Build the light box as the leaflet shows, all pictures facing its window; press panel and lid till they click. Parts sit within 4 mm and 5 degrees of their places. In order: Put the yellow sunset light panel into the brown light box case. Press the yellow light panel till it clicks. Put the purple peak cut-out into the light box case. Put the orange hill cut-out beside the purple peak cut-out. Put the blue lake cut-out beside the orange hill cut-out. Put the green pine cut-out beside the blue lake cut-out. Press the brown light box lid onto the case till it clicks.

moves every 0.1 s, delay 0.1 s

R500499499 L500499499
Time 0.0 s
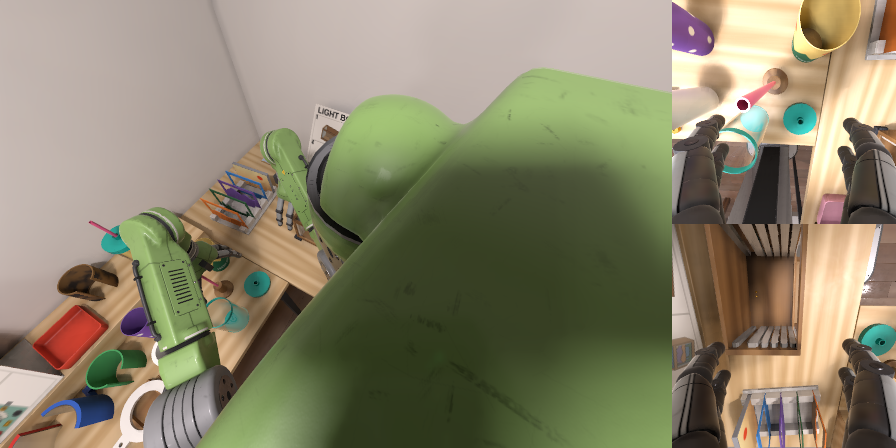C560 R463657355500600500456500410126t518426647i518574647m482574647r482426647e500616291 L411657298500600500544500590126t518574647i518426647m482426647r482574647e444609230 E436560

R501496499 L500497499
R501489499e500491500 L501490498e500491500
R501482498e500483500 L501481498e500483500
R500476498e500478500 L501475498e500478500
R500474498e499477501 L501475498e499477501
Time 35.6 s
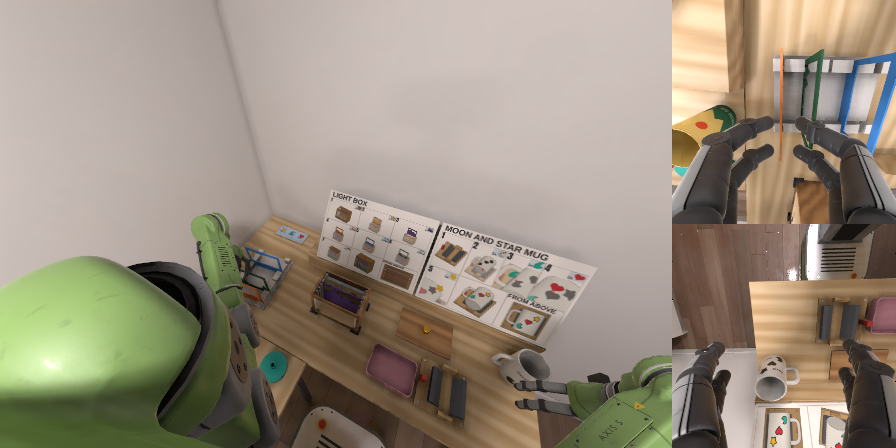C545 R618663262500600500410500544126t518426647i518574647m482574647r482426647e555623224 L405681359501600499537500593023t518519647i518481646m482481646r482519646e440626292 E526545

L498512500
hold
hold
hold
L501504499t500497500i500502500m500502500r500498500
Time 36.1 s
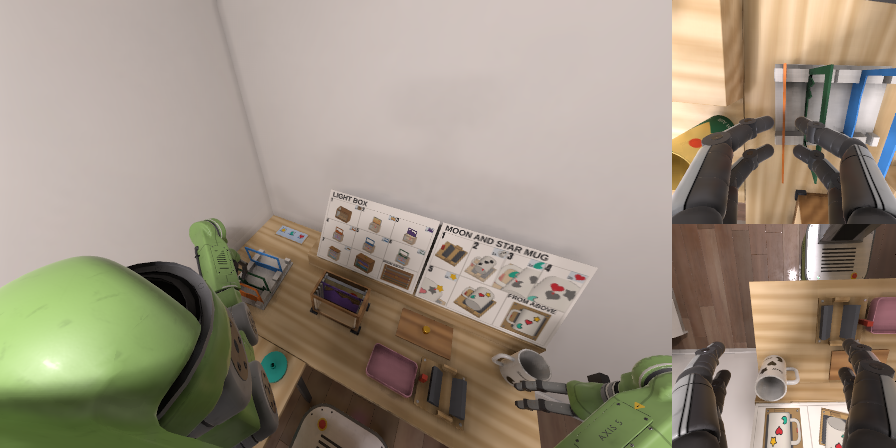C545 R618663262500600500410500544126t518426647i518574647m482574647r482426647e555623224 L402686360500600500537500593023t518519647i518481646m482481646r482519646e439628292 E526545

L501509499t500495500i500504500m500504500r500495500
L501510499t500495500i500504500
L500508499t500495500i500505500m500504500r500495500
L500504499t500495500i500505500m500504500r500495500
L500501499501499500500t500495500i500505500m500504500r500495500
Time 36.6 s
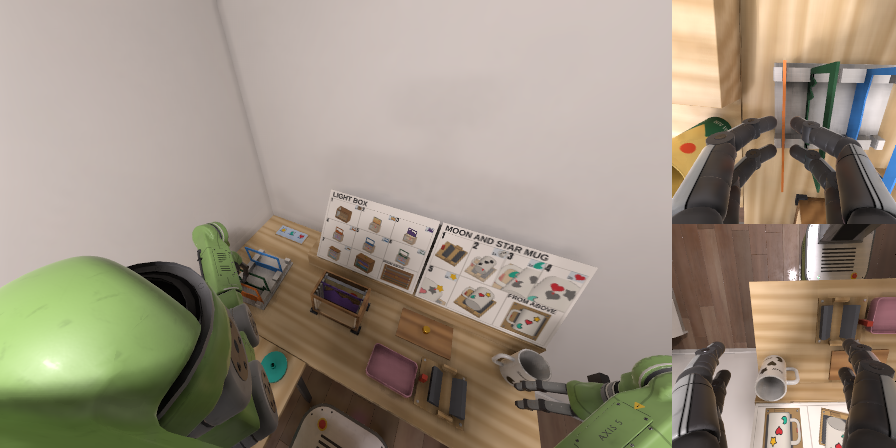C545 R618663262500600500410500544126t518426647i518574647m482574647r482426647e555623224 L403690360500600500537500593013t518513647i518485646m482485646r482514646e439629292 E526545

Lt500495500i500505500m500504500r500495500
Lt500495500i500505500m500504500r500495500
Lt500495500i500505500m500504500r500495500
Lt500500499i500500499m500504500r500495500
Lt500498499i500503499m500501500r500498499
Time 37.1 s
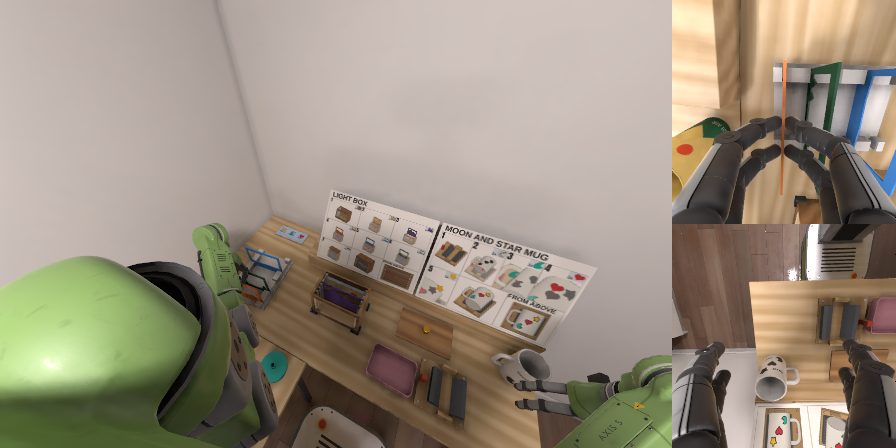C545 R618663262500600500410500544126t518426647i518574647m482574647r482426647e555623224 L402691360500600500536499593000t518507647i518490647m482490646r482507647e439629292 E526545

Lt500493497i500510496m500508497r500492496
L500497499t500488495i500518492m500515493r500485492
L500487499t500486493i500521490m500519490r500481490
L500474499
L500459499i500520490
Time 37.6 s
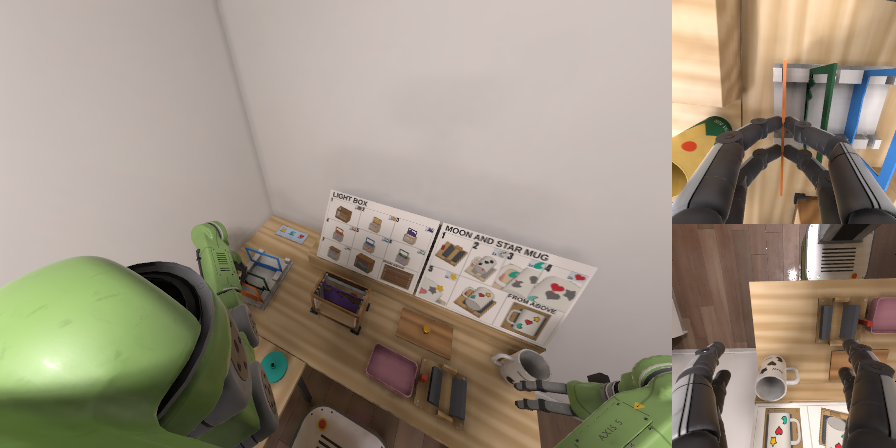C545 R618663261500600500410500544126t518426647i518574647m482574647r482426647e555623224 L403687360500600501536499593000t518505646i518492646m482492646r482505646e439629292 E526545

L501449499
L503444499
L508446498
L521454496
L536464494499501500500
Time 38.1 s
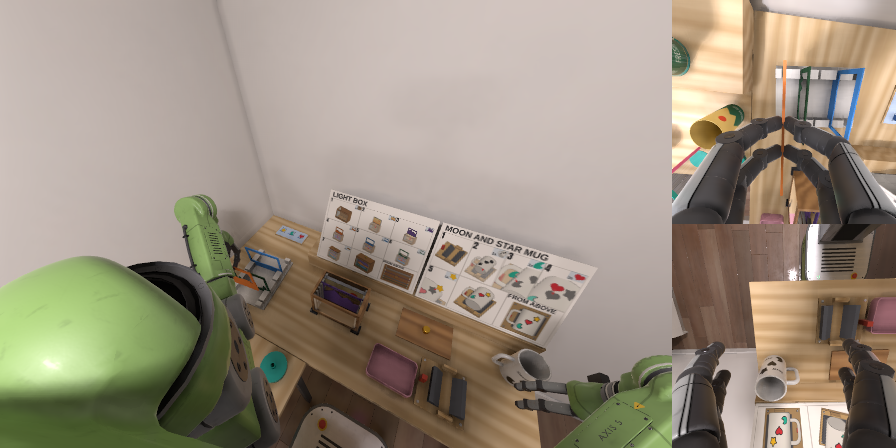C545 R618663262500600500410500544126t518426647i518574647m482574647r482426647e555623224 L405661360500600501536499593000t518505646i518492646m482492646r482505646e439619293 E526545

L547479493499502500500
L554491492
L556498491499501499500
L556500491499502499500
L556501492
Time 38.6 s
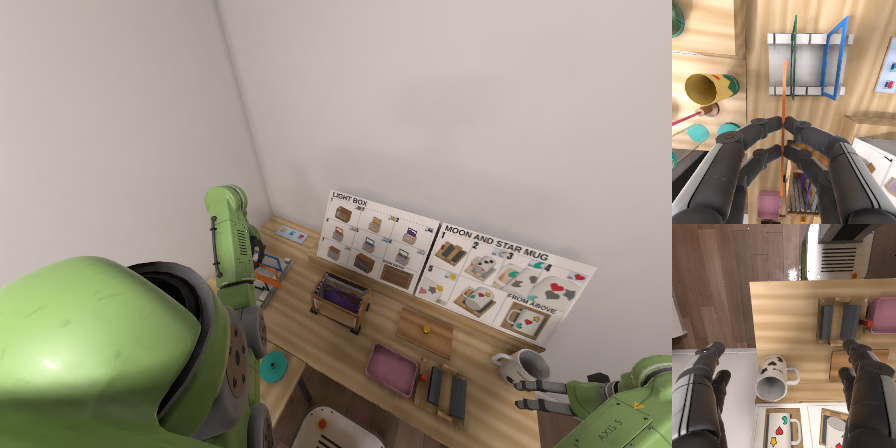C545 R618663262500600500410500544126t518426647i518574647m482574647r482426647e554623224 L431653356499600501539499592000t518505646i518492646m482492646r482505646e449615286 E526545

L556501492
L556501491500501499500
L555501491500502499500
L556501491
L556501492499501499500
